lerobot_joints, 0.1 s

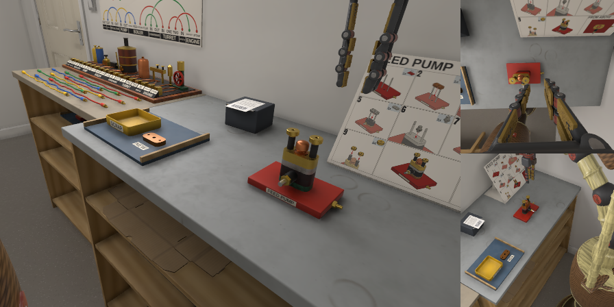R joints 1 29 15 70 -1 66 158, 726 -13 1110, -1 -1 -100, 36 -93 1, 33. Torso joints 267. Camera 312 -327 1194, 45 77 -45, 88 -48 6
{"j1.pos": 0.9, "j2.pos": 29.3, "j3.pos": 15.0, "j4.pos": 69.9, "j5.pos": -0.7, "j6.pos": 65.7, "j7.pos": 158.2, "grip.pos": 25, "t1.pos": 267.2}

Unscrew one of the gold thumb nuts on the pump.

{"j1.pos": -0.1, "j2.pos": 31.6, "j3.pos": 15.1, "j4.pos": 68.1, "j5.pos": -0.7, "j6.pos": 64.6, "j7.pos": 168.2, "grip.pos": 25, "t1.pos": 267.2}
